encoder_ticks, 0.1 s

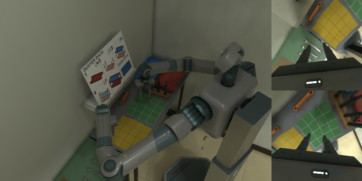R joints 64 4 -72 89 63 -104 100, 566 74 147, 0 -1 -100, -39 -92 1, 55. L joints 24 76 -28 118 78 -88 11, 460 478 173, 6 -6 -100, -39 -92 3, 55. Torso joints 784. Base. Camera -320 914 1474, 53 -45 -72, -66 -75 -1
2775,2099,1232,3065,2759,861,3186,55,2317,2916,1731,3392,2936,1048,2173,55,784,0,0,2048

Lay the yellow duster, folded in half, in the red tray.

2775,2058,1188,3031,2761,900,3360,55,2270,2923,1720,3406,2929,1125,2040,55,784,0,0,2048
